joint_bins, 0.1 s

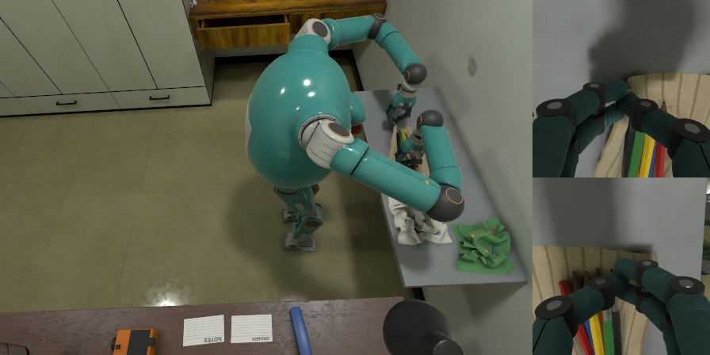R joints 75 49 -70 118 -101 89 89, 363 -108 882, -1 -1 -100, -100 10 1, 0, tips 0 -2 144, 12 2 146, -12 1 146. L joints 72 49 -66 115 -103 90 74, 382 111 882, 0 -1 -100, 100 -10 0, 0, tips 0 6 145, 12 -3 146, -12 -4 147. Torso joints 482. Base. Camera -124 -741 1840, -3 53 -85, 100 -2 -5

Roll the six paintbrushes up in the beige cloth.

128 128 128 128 128 128 128 1 128 126 129 128 129 128 128 130 129 128 128 128 128 128 128 128 0 128 128 128 128 128 128 128 128 128 128 128 128 128
